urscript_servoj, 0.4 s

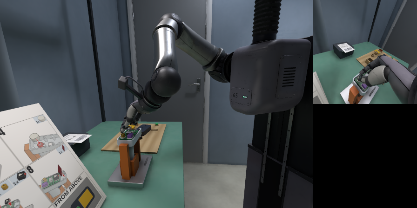R joints 126 2 48 104 90 86 12, 502 -32 167, 57 -2 -82, -3 -100 0, 0, tips 13 31 104, 14 45 106, 6 37 62, -8 34 55. Torso joints 808. Base. Camera 499 407 329, -22 -95 -21, -97 23 -4
servoj([2.2069, 0.0385, 0.8385, 1.8155, 1.5702, 1.5049, 0.2169])
rq_move(255)
set_thumb([0.013, 0.031, 0.104])
set_index([0.014, 0.045, 0.106])
set_middle([0.006, 0.037, 0.062])
set_ring([-0.008, 0.034, 0.055])
set_torso([0.808])
set_base([0.000, 0.000, 0.0000])

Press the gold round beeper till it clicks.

servoj([2.1912, 0.0302, 0.8300, 1.8119, 1.5611, 1.4978, 0.2301])
set_thumb([0.013, 0.040, 0.102])
set_index([0.015, 0.036, 0.103])
